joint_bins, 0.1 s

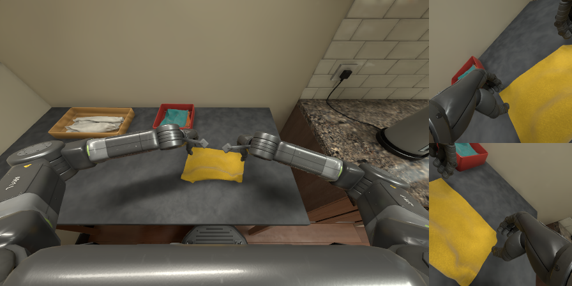R joints 47 41 -68 123 25 -86 68, 409 -118 63, -1 0 -100, 100 7 -1, 37, tips 15 21 125, 21 73 125, 4 72 125, -12 73 121, -28 75 110. L joints 63 41 -83 116 33 -72 67, 441 98 63, 0 0 -100, -97 22 0, 37, tips 15 -21 124, 21 -72 126, 4 -73 125, -12 -73 121, -28 -75 109. Torso joints 369. Base. Head 0 53. Camera 68 0 593, 60 0 -80, 0 -100 0

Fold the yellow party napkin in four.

127 127 127 124 126 130 128 98 128 128 128 128 128 128 128 128 128 128 128 128 128 128 128 127 126 128 124 127 131 127 98 128 128 128 128 128 128 128 128 128 128 128 128 128 128 128 128 128 128 128 128 128
